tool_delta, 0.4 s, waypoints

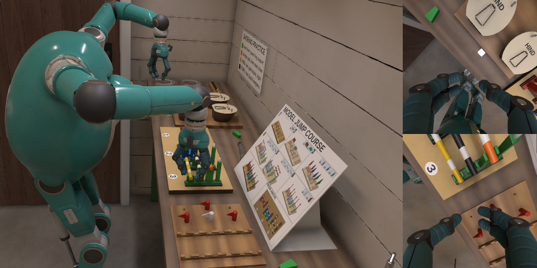R 21 575 954, 1 100 1, 96 0 -29, 26, tips 0 -22 145, 12 21 147, -12 21 147. L -149 496 1647, 1 100 0, 80 -1 -60, 28, tips 0 23 145, 12 -22 146, -12 -22 147. Base. Camera 685, 4 42 90, 100 -9 0

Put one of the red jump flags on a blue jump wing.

R421520523499499561501t500500501i500500500m500500500 L500500500500500500501t500501500i500500500m500500500 B500500500
